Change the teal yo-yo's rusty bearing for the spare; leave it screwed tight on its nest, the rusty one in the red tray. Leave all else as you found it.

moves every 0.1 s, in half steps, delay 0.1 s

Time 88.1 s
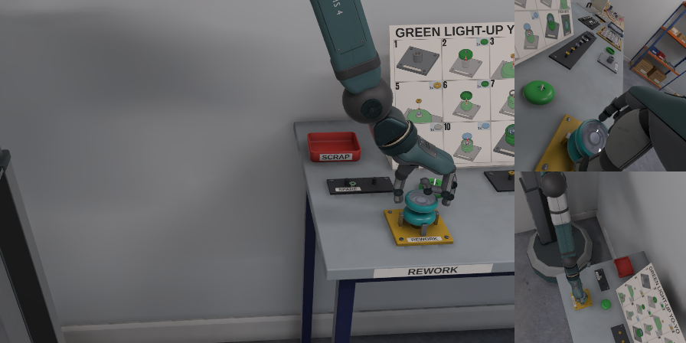C532 R569642449504599516598500479044t516507625i515587626m507543574e498512442

R491506493554558472500
R491506493553554464500
R491508495554546458500
R490510497550536456500
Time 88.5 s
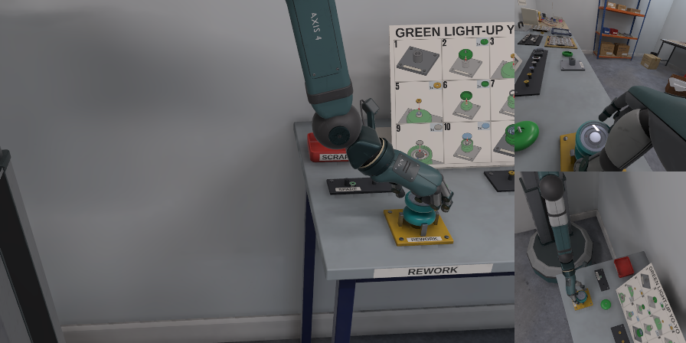C532 R568642448541578547576499435044t516507625i515587626m507543574e496522440

R492506497532520470500
hold
hold
R500500500500500500500
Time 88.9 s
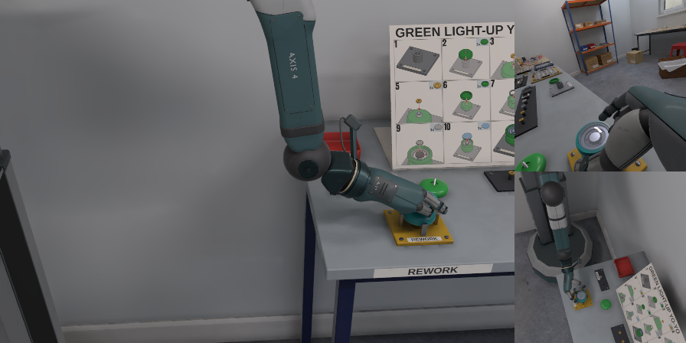C532 R568643448560560554567500426044t516507625i515587626m507543574e494529440

R500500500t500502500i500496500
hold
R502500500498498502500i500496500
R502500500496498503500t500502500i500496500
R500498500496498503500t500502500i500496500
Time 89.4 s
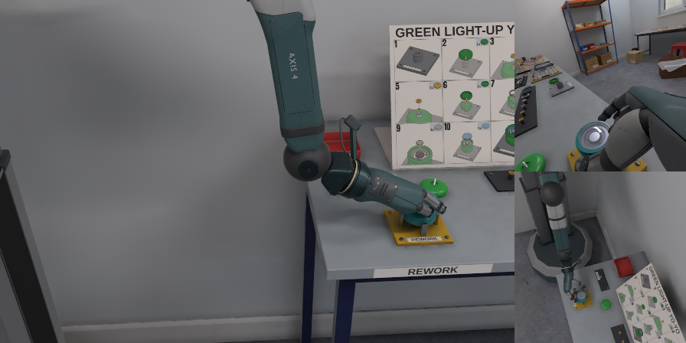C532 R568643448559560554567500426040t516508625i515583626m507543574e494529440

R500498500496498503500t500502500i500496500
R500500500498498504500t500502500i500495500
R500500500498498504500t500503500i500495500
R502498502491494509500i500500499
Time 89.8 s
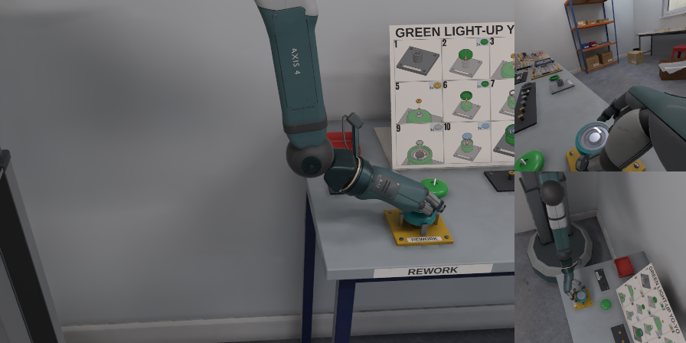C532 R568643448557563553568500427036t515510625i515579626m507543574e494527440

R507494505466476528500i500497499
R511492505442454545500t500507499i501491499m500500498
R511492507432436546500t500511499i501486499m500500497
R509492509431426538500t499512499m500500497
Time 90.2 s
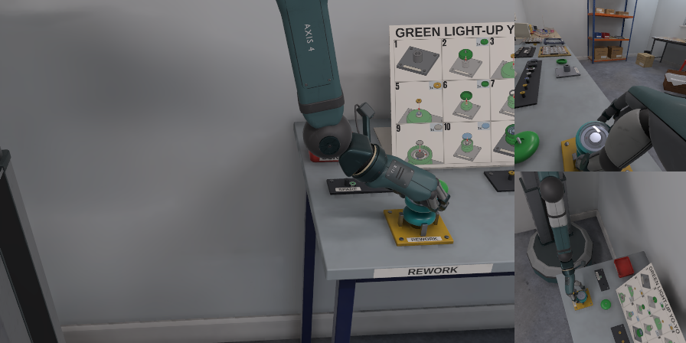C532 R569642448527588539584498446034t516511625i515577625m507543573e498515441

R507494511431418524500t499514499i501485498m500500497
R502498512432412512500m500500497
R499500512434410500500m500500497
R495502511433412488500t498514498m500500497
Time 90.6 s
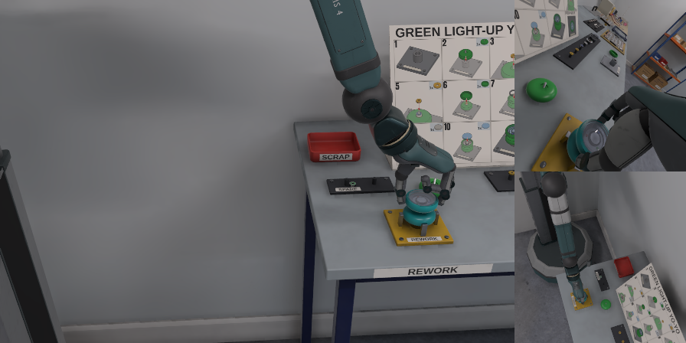C532 R569642449501600496600499508033t517512625i515577626m507543569e498512445

R491504509433416474500
R487506506432422461500m500500497
R487510504432432447500
R487512504437444442500
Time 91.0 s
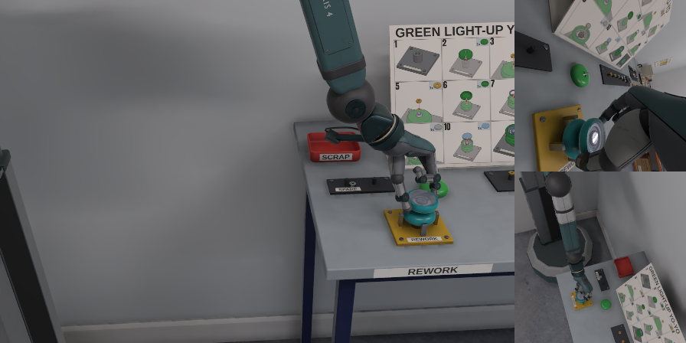C532 R568642450531587461580499560033t517512624i515577626m507543566e498513448

R490508501461470459500t497513499m500501498
R496504500486490484500
hold
hold
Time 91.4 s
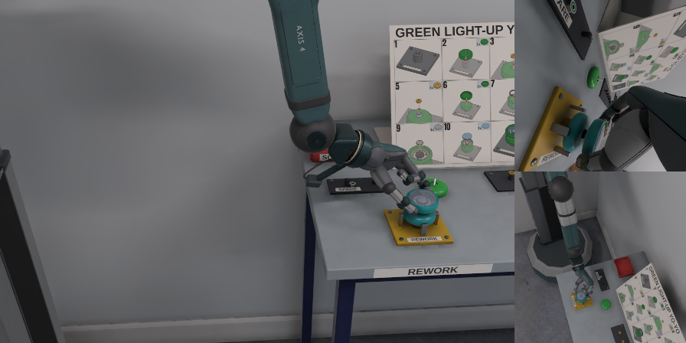C532 R568643450563560451561500579034t516512624i515577626m507544564e495523449

R500500498t498510499i501489498
R500500498502502500500t499503500i500496500
R500498498504502502500t500499500i500501500
R502498498507506507500t500497500i500503500
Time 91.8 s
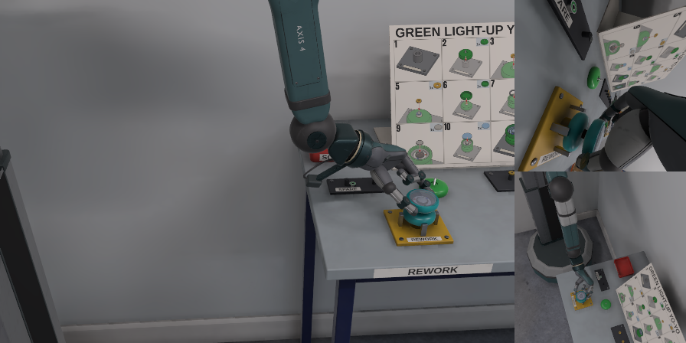C532 R568643450563560451562500579035t516512625i515578626m507544563e495523449

R506496497523518525500t500495500i500504500
R508494497541534541500t499493500i500509500m500499505
R511492495551546545500t499497500m500499507
R511492495551554541500i500504500m500499507
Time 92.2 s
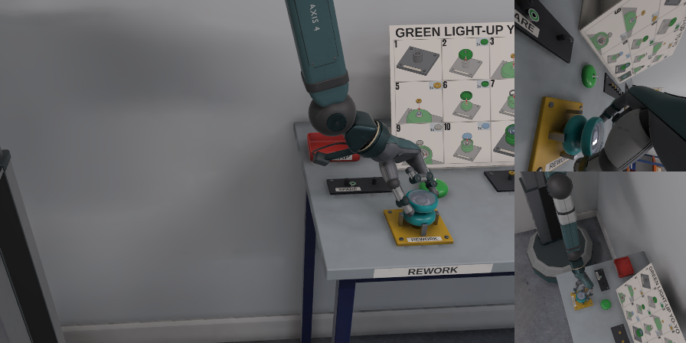C532 R568643449534585460578499562045t516505625i515587626m507543568e497514448

R509494495550558532500t499501500m500500506
R507494493551564524500
R505496493551568514500t500501500
R503498492551570508500m500500501
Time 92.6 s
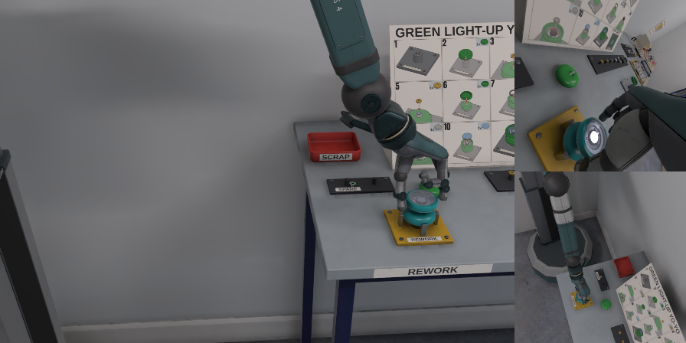C532 R569642449505599484597499525044t515506625i515587626m507543573e498512445

R499502492550568502500
R497502490549568496500
R495502489550566488500
R493502491553564480500
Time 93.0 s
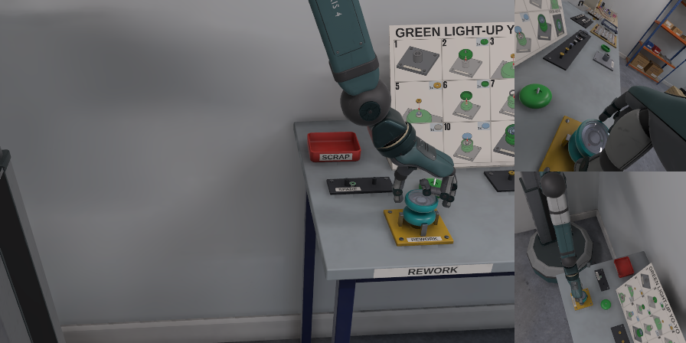C532 R569642449509596525595499467044t515507625i515587626m507543574e498513442

R491506493554558472500
R491508493553554466500
R491508495554546458500
R491508495550536454500
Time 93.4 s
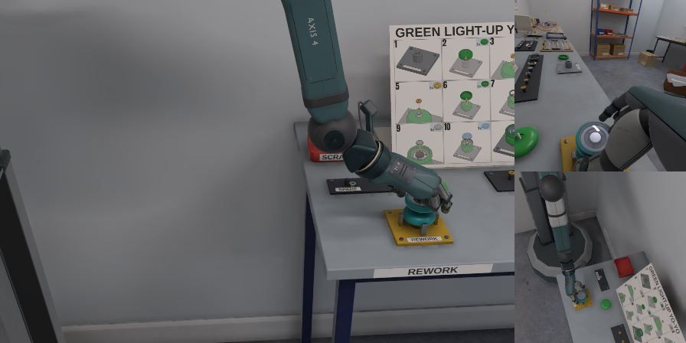C532 R568642448541578547576500435044t515507625i515587626m507543574e497518441

R492506497532520470500
hold
hold
hold
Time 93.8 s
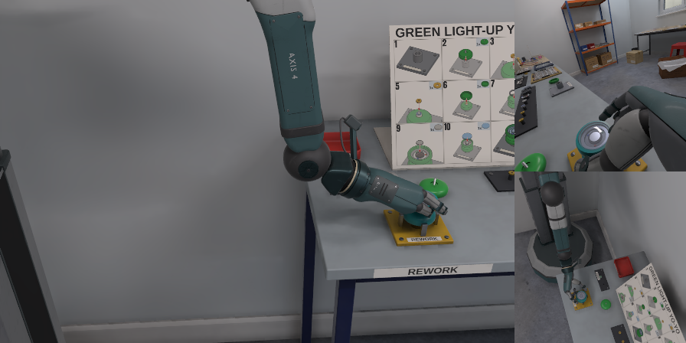C532 R568643448560560554567500426044t515507625i515587626m507543574e494529440

Rt500504500i501497500
R500498500498498502500
R500498500496498503500t500504500i501497500
R502500500496498503500t500504500i500496500
R502500500496498503500i500496500
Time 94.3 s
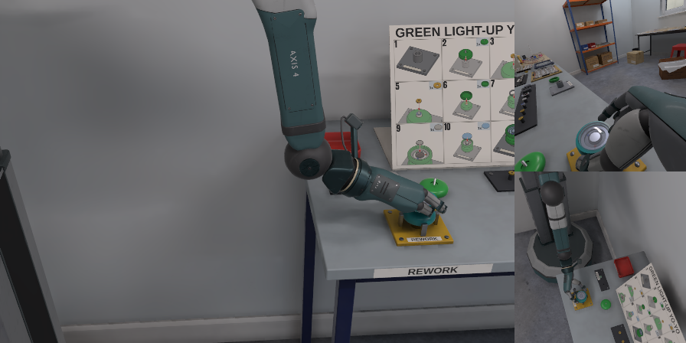C532 R568643448558562553568500427038t515510625i516584626m507543574e494528440

R500498500498498504500t500499500i500496500
R500498500498498504500i500496500
R502498500491494509500i500495500
R508496503466476528500i500495500
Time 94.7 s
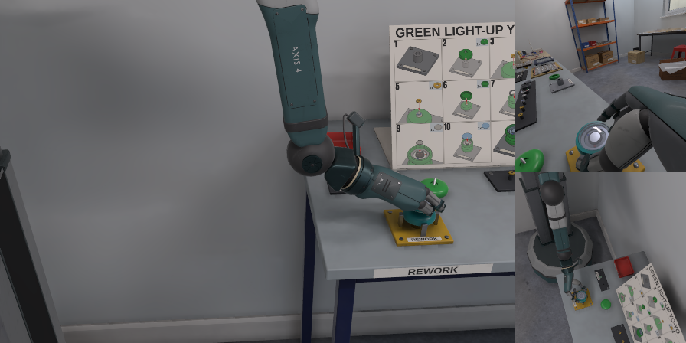C532 R568642448554566552570499428036t515510625i516579626m507543574e495525440

R511492505442454545500t500504500
R511490509432436546500t500510500i500492499m500500498
R509492509431426536500t500515499i501488498m500500497
R507494511431418524500t500513499m500500497
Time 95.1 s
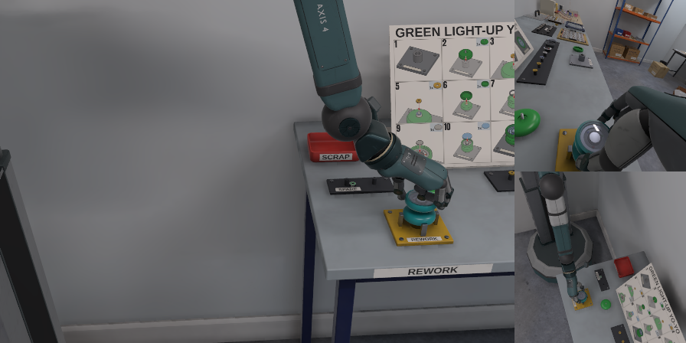C532 R569642449516594531591498459034t516511625i515578626m507543573e498515441

R503496512432412512500t499515498i501486498m500500497
R499500512434410500500m500500497
R497500512433410488500m500500497
R491504509433414474500t498514498m500500497
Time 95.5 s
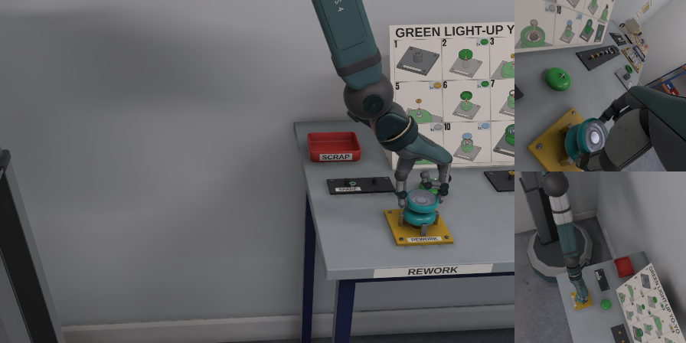C532 R569642449509597479594499533033t517512625i515578626m507543568e498512446

R489506509432422461500
R487510504432432447500i502486498m500500497
R487510504437446442500
R490506503461470459500
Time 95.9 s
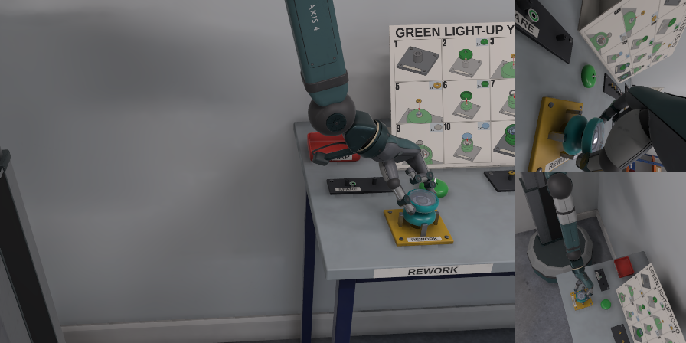C532 R568642450557567452565500576033t517512624i515578626m507543565e496520449

R496502500486490484500t497513499m500501498
hold
hold
Rt498510499i501489498
R500500498502502502500t499503500i500496500
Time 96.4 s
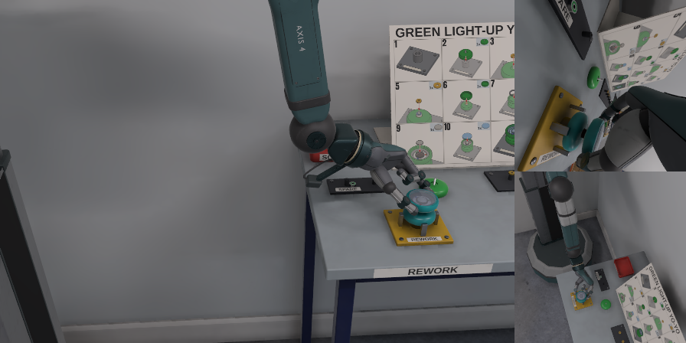C532 R568643450563559451561500579034t516513625i516578626m507544563e495523449

R500500498504502502500t500499500i500501500m500500501
R502498498507504507500t500497500i500503500
R506496497523518525500t500495500i500505500
R508494497541534541500t499493500i500508500m500499505
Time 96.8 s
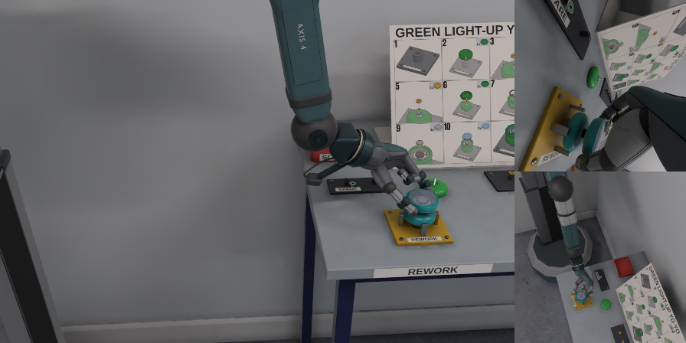C532 R568642450561563451563500578036t516511625i516580626m507544564e496522449

R510492497551546545500t499496500i500506500m500499507
R509492495551554541500t499499500i500503500m500499507
R509494495550560532500m500500505
R509494493551564524500m500500503
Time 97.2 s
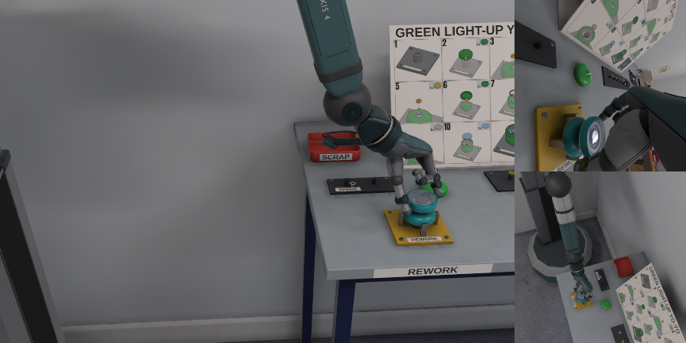C532 R568642449523591465584499554044t516506625i516587626m507543570e498513447

R505496493550568516500i500499500m500501502
R503498492549568508500
R499500492550570500500
R497502490551568494500
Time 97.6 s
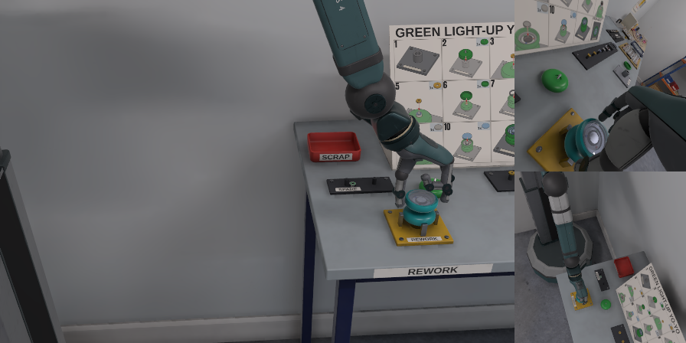C532 R569642449501600502600499499044t515506625i516587626m507544574e498512443

R495504489550566488500
R493504491553564482500
R491504493554560472500
R491506493553552464500
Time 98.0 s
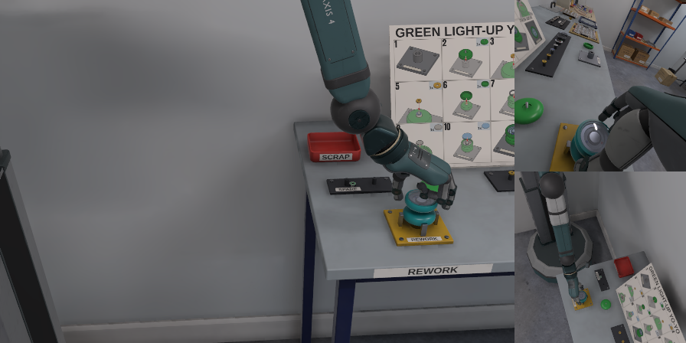C532 R569642448521591536587499451044t515506625i516587626m507544574e497515441

R491508495554544458500
R490510497550536456500
R492506497532520470500
hold
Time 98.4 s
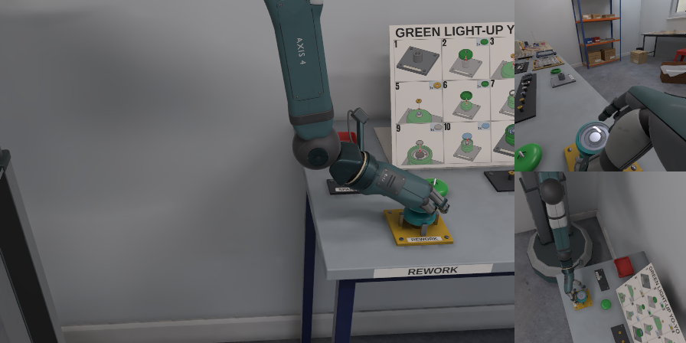C532 R568643448557562553568500427044t515506625i516587626m507544574e494528440

hold
Rt500503500i500496500
R500500500498498502500
R500500500496498503500t500503500
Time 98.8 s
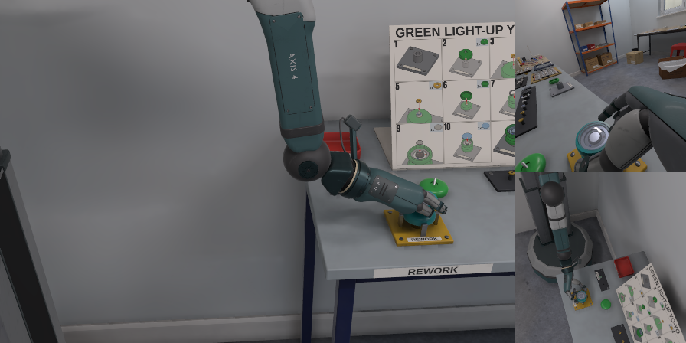C532 R568643448559560554567500426042t515508625i516584626m507544574e494529440

R502498500498498504500t500503500i500496500
R502498500498498504500t500503500i500496500
R500500500496498503500t500503500i500496500
R500500500496498503500t500503500i500495500
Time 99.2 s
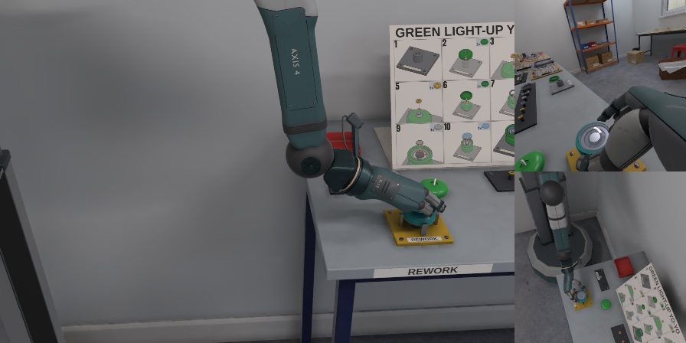C532 R568642448557563553568500427036t515510625i516580626m507544574e494527440

R502498500491494509500t500499500i500499500
R507494505468476528500t500504499i500495499
R511492505444454545500t500510499i501490498m500500497
R511490507432436546500t500513499i501487498
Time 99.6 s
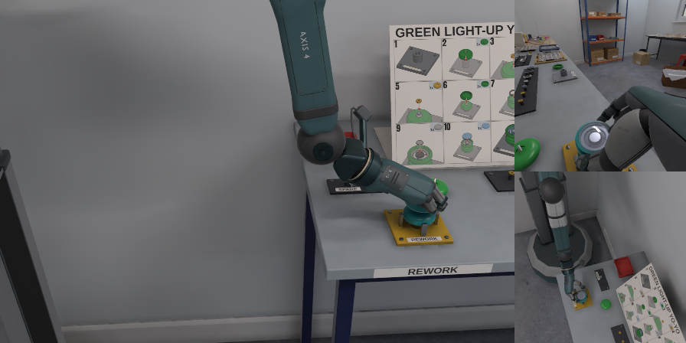C532 R568643448534584543581498441035t516511624i515577625m507544573e497518441

R509492509429424538500t500513499m500500497
R507494511431416524500t500515498i501487498m500500497
R502496512434412510500m500500497
R499498512434412498500t498514498m500500497
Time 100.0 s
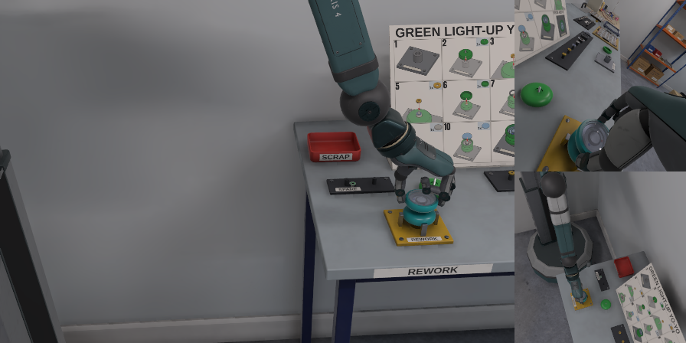C532 R569642449502600502600498499033t517512624i516577625m507544569e498512444

R497500512433412488500t498513499i501486498m500500497
R493504509432414476500
R489506509432422461500m500500497
R487510504432432447500
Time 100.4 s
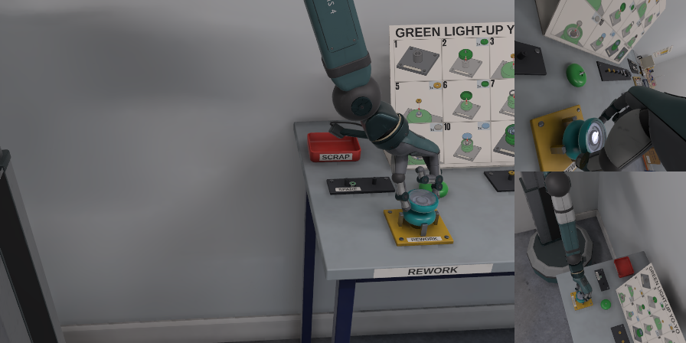C532 R568642450524590465584499554034t517512624i516577625m507544566e498512447

R487512504437444440500
R490508503461468459500t497514498m500501498
R496502500486490484500
hold
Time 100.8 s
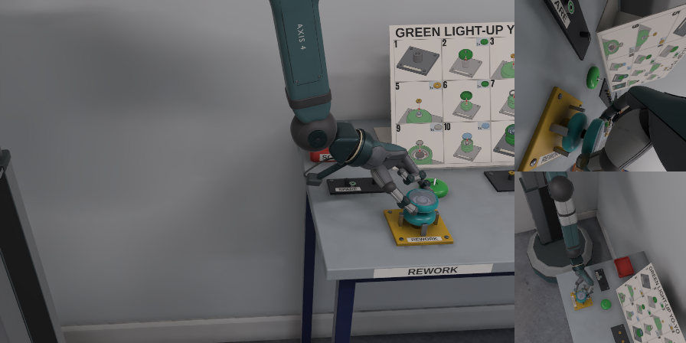C532 R568643450563560451562500579034t516512624i515577625m507545563e495522449

R500500498500500498500
hold
Rt498510499i501489499
Rt499503500i500496500
R500500498502502502500t500499500i500501500
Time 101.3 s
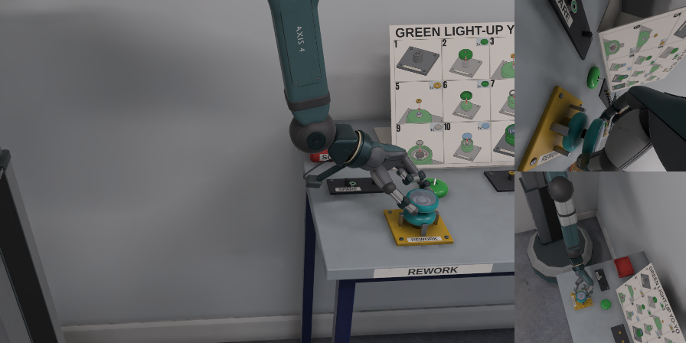C532 R568643450564559451561500579034t516512624i515578625m507545563e495523449

R500498498504502502500t500497500i500503500
R502498498507504507500t500495500i500504500
R504496499523518525500t499493500i500508500m500499505
R508494497541534541500t499497500i500506500m500499506
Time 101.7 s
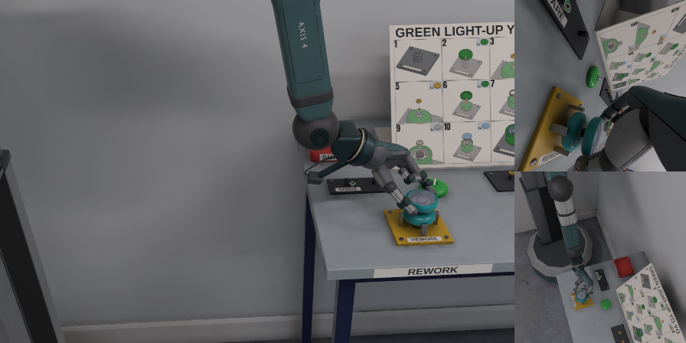C532 R568643450554569452566499575042t516507624i515583626m507545564e496519449

R511492495551546545500m500500506
R511492495551554541500m500500506
R509494495550558532500m500500505
R507494495551564524500m500499504
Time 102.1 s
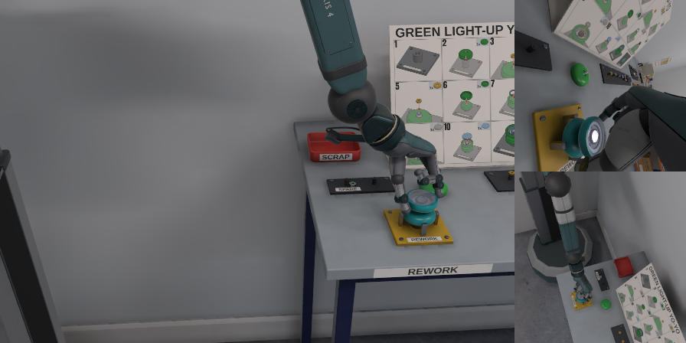C532 R569642449519593468587499549044t515506624i515587625m507544571e498513447

R505498493550568516500
R503500490551570508500
R499500490550570500500
R497500490551568494500
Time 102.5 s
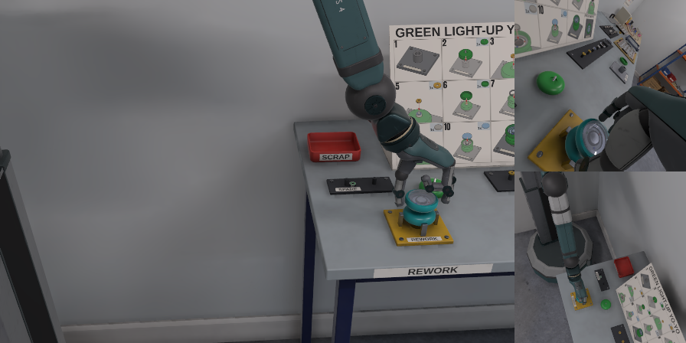C532 R569642449502600507600499492044t515506624i515587625m507543574e498512443

R495502491550566488500
R493504493551562482500
R493506493554558472500
R491506493555554464500
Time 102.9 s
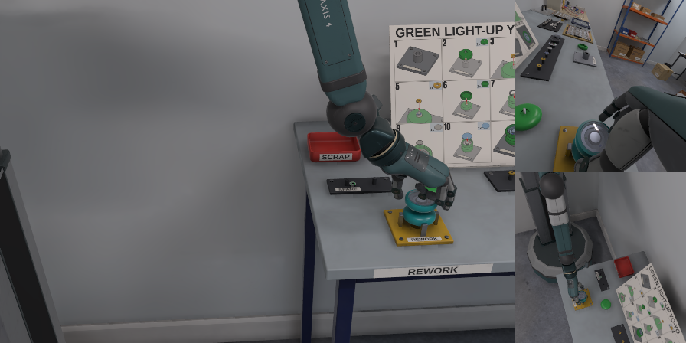C532 R569642449526588539585499447044t515506624i515587625m507543574e497515441

R489508495554546458500
R489510495550536456500
R492506497532520470500
hold
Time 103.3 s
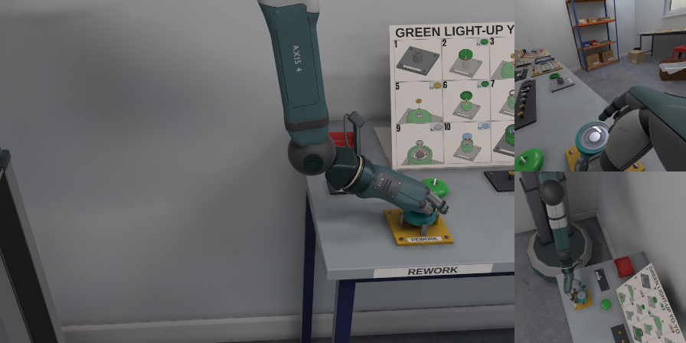C532 R568643448559560554567500426044t515506624i515587625m507543574e494528440

hold
Rt500505500i500495500
R502502498498500502500
Ri500495500
R500500500498498502500t500504500i500495500
